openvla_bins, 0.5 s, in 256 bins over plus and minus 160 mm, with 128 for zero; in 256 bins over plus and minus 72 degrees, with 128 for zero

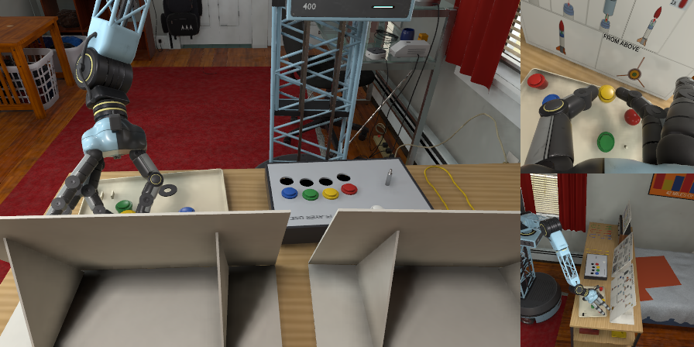R -243 68 692, 23 95 -20, -93 15 -35, 29, tips 0 -27 176, 30 117 164, 0 25 178, -30 117 164. Camera 537, 0 -81 -59

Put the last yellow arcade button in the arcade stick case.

197 83 132 127 144 140 23 128 128 128 128 124 131 128 128 128 128 125 130
